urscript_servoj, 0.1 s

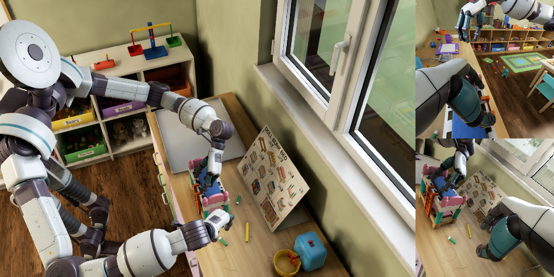R joints 64 51 -31 88 88 -69 -39, 777 -334 274, 8 13 -99, 56 81 15, 40, tips 22 28 153, 33 88 154, 9 88 154. L joints 77 26 -60 80 102 -73 -17, 678 -55 216, -53 -22 -82, -36 93 -2, 45, tips 21 -13 153, 21 -102 155, 9 -54 93. Torso joints 495. Base. Camera 843 -1106 1564, -8 70 -71, 100 6 -5
servoj([1.1149, 0.8854, -0.5387, 1.5315, 1.5425, -1.2085, -0.6720]) # right
rq_move(170) # right
set_thumb([0.022, 0.028, 0.153]) # right
set_index([0.033, 0.088, 0.154]) # right
set_middle([0.009, 0.088, 0.154]) # right
servoj([1.3443, 0.4517, -1.0415, 1.3988, 1.7851, -1.2811, -0.2935]) # left
rq_move(158) # left
set_thumb([0.021, -0.013, 0.153]) # left
set_index([0.021, -0.102, 0.155]) # left
set_middle([0.009, -0.054, 0.093]) # left
set_torso([0.495])
set_base([0.000, 0.000, 0.0000])

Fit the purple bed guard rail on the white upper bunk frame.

servoj([1.1140, 0.8847, -0.5394, 1.5302, 1.5422, -1.2082, -0.6727]) # right
rq_move(169) # right
set_thumb([0.021, 0.028, 0.153]) # right
servoj([1.3666, 0.4558, -1.0316, 1.4179, 1.7942, -1.2992, -0.2607]) # left
rq_move(160) # left
set_middle([0.009, -0.054, 0.092]) # left
set_base([0.000, 0.000, -0.0001])
